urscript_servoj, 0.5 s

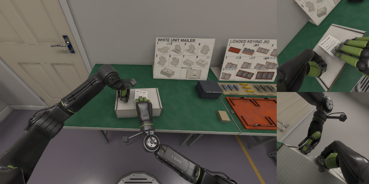R joints 9 17 -56 109 -78 -48 87, 476 2 103, 88 15 -45, 45 7 89, 0, tips 15 41 124, 20 53 125, 4 52 125, -12 49 121, -28 50 109. L joints 53 24 -51 98 48 -92 34, 494 73 94, -27 1 -96, -90 35 25, 0, tips 15 -41 124, 21 -51 125, 4 -50 125, -12 -51 122, -28 -53 109. Torso joints 445. Base. Head 0 47. Camera 102 0 584, 68 0 -73, 0 -100 0
servoj([0.1615, 0.2978, -0.9696, 1.8943, -1.3603, -0.8362, 1.5178]) # right
rq_move(255) # right
set_thumb([0.015, 0.041, 0.124]) # right
set_index([0.020, 0.053, 0.125]) # right
set_middle([0.004, 0.052, 0.125]) # right
set_ring([-0.012, 0.049, 0.121]) # right
set_little([-0.028, 0.050, 0.109]) # right
servoj([0.9265, 0.4254, -0.8885, 1.7100, 0.8399, -1.5997, 0.5947]) # left
rq_move(255) # left
set_thumb([0.015, -0.041, 0.124]) # left
set_index([0.021, -0.051, 0.125]) # left
set_middle([0.004, -0.050, 0.125]) # left
set_ring([-0.012, -0.051, 0.122]) # left
set_little([-0.028, -0.053, 0.109]) # left
set_torso([0.445])
set_base([0.000, 0.000, 0.0000])
set_head([-0.0009, 0.8188])

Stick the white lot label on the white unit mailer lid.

servoj([0.1651, 0.3077, -0.9697, 1.8912, -1.3703, -0.8269, 1.5375]) # right
set_thumb([0.015, 0.046, 0.122]) # right
set_index([0.021, 0.050, 0.124]) # right
set_middle([0.004, 0.049, 0.124]) # right
set_ring([-0.012, 0.050, 0.121]) # right
servoj([0.9371, 0.4175, -0.8873, 1.7015, 0.8429, -1.6063, 0.5942]) # left
set_thumb([0.015, -0.044, 0.123]) # left
set_index([0.021, -0.048, 0.124]) # left
set_middle([0.004, -0.050, 0.124]) # left
set_base([0.000, 0.000, -0.0001])
